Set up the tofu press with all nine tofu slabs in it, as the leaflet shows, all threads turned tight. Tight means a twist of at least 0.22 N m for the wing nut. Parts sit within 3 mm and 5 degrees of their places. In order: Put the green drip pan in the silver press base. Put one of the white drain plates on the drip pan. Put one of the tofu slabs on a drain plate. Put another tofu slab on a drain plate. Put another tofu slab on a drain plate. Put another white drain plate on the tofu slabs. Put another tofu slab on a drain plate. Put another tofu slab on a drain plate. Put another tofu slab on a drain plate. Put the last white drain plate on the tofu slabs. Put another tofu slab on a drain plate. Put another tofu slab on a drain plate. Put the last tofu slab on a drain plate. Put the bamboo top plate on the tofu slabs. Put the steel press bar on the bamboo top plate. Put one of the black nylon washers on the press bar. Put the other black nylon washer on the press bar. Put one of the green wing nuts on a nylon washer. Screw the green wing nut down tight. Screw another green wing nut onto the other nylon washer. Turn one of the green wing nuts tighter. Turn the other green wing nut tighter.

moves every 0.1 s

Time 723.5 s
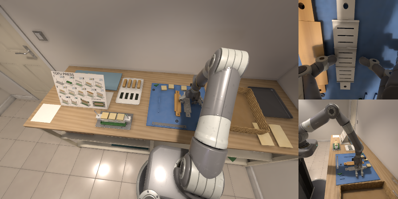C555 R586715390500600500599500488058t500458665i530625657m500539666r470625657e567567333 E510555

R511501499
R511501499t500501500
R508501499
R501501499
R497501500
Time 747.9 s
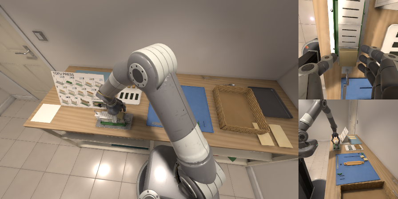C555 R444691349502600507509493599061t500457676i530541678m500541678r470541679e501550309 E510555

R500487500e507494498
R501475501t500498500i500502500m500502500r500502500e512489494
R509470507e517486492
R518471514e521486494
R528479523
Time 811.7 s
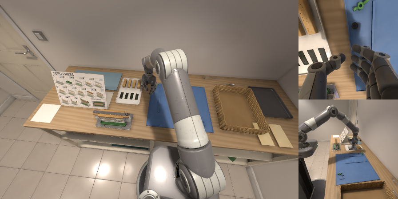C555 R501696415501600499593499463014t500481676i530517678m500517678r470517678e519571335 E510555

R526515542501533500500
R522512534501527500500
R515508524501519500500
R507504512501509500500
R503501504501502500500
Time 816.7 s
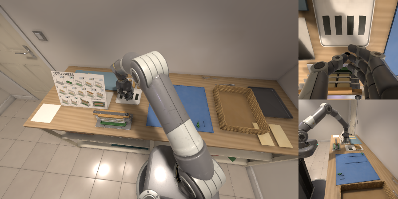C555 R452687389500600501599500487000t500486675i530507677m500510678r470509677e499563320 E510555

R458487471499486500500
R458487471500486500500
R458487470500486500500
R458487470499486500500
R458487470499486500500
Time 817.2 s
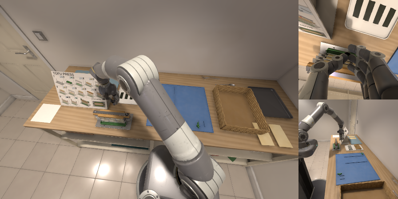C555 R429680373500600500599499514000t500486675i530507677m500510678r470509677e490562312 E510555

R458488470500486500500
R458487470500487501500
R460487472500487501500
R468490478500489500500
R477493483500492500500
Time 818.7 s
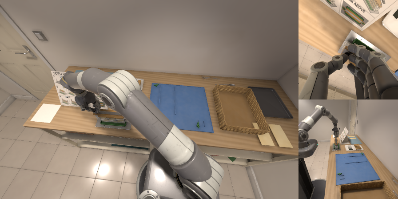C555 R401679354500600500591500541000t500486675i530507677m500510678r470509677e477570305 E510555

R500504500
hold
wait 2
Rt500503499i500501500m500497499
Rt500499499i500505500m500501499r500504500
Rt500495500i500509501m500506500r500507501
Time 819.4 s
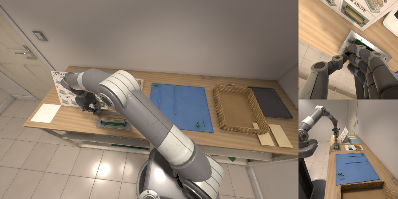C555 R401680354500600500591500541001t500487675i530508677m500510678r470510677e477570306 E510555

Rt500494501i500509501m500507500r500508501
hold
hold
Rt500498500
Ri500501500
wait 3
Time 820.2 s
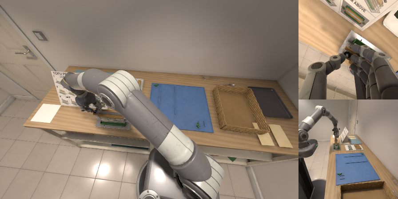C555 R401680354500600500591500541014t500480676i530517678m500517678r470517678e477570306 E510555

R502487501500499500500t500493500i500507500m500507500r500507500
R506476504500498500500
R520483515500495500500
R535500526500491500500
R541509533500489500500e524494521
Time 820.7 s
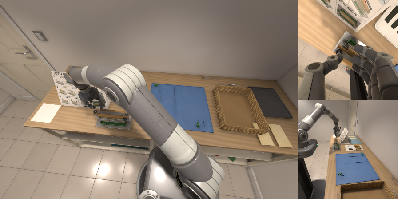C555 R410674361500600501588500548027t500474676i530524678m500524679r470524678e483565308 E510555

R542509533500489500500
R543508532500489500500
R542509531500489500500
R542509532500489500500
R542509532500489500500
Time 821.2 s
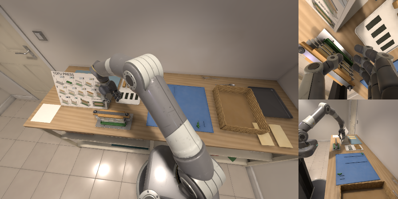C555 R433680378500600501575500566028t500473676i530524678m500524679r470524678e496563318 E510555

R542509532500489500500
R542509532500489499500
R542509532500489499500
R542510532500489500500
R542509532500489500500
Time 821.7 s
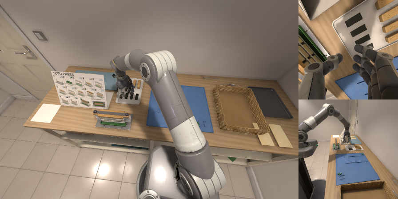C555 R456685396500600500559500581028t500473676i530524678m500524679r470524678e508566328 E510555

R543509532500489500500
R542509533500489500500
R542509532500489500500
R542509532501489500500
R542509532501489500500
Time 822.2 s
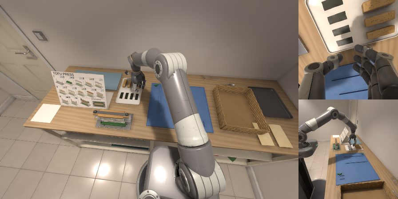C555 R479690414500600500541500591028t500473676i530524678m500524679r470524678e520574337 E510555

R542509532500489500500
R542510532500489500500
R542510532501489500500
R542509532501489500500
R542509532501489500500
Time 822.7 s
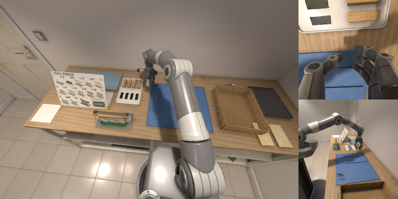C555 R502695432500600500520500598028t500473676i530524678m500524679r470524678e531587345 E510555

R540509531500489500500
R532508525500491500500
R523506517501494500500
R512502509
hold
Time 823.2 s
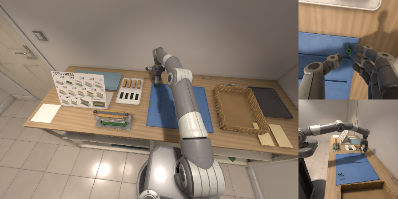C555 R517699443499600500506500600028t500473676i530524678m500524679r470524678e536602350 E510555

hold
hold
hold
R500507500
R500514500
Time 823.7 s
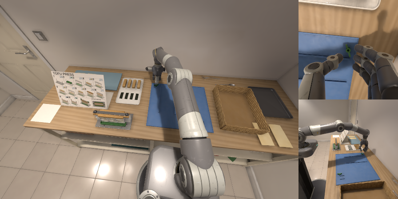C555 R517699443499600500506500600028t500473676i530524678m500524679r470524678e536603350 E510555

R500518500
R500518500500501500500
R500519500
R500519500
R500514500
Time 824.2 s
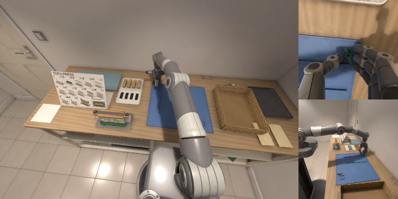C555 R517710443499600500507500600028t500473676i530524678m500524679r470524678e535610351 E510555

R500508500
R500503500
hold
hold
Rt500504500i500495500m500495500r500496500
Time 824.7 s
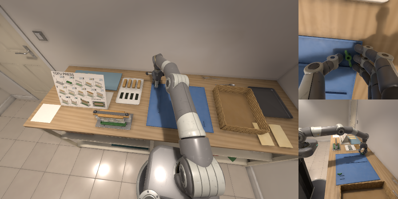C555 R517712443499600500507500600028t500474676i530524678m500524679r470524678e535611351 E510555

Rt500505500m500494500r500495500
Rt500505500i500495500m500494500r500495500
Rt500505500i500495500m500495500r500495500
Rt500502499i500498499m500498499r500499499
Rt500506498i500496499m500496499r500497499
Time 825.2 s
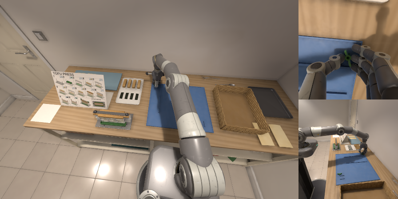C555 R517712443499600500507500600016t500479676i530517678m500518678r470518678e535611351 E510555

Rt500509496i500495498m500494497r500496498
Rt500510497m500493498r500495499
Rt500509497i500496499m500492497
hold
Rm500490497
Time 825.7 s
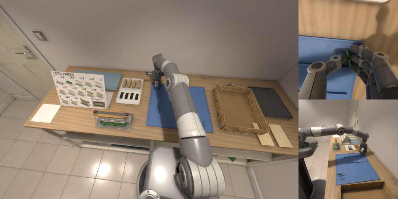C555 R517712443499600500507500600013t500482675i530512676m500518678r470516677e535611351 E510555

Rt500506498m500491497
hold
R500497500t500505498i500501500m500492497
R499486499t500504499r500498500
R497475496500499500500t500503500i500502501m500493498r500499500
R491475485500498500500t500502500e506461494
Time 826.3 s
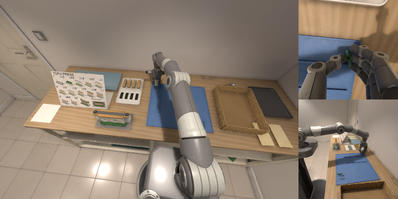C555 R517706443499600500506500600013t500481675i530513676m500518678r470516678e535606350 E510555

R484483473500496500500m500494498
R479486466500495499500t500502499i500501501m500496499r500500499
R474486460499494500500i500501500
R472485457499493500500i500501500
R473485456499493500500t500503499m500495498r500499500
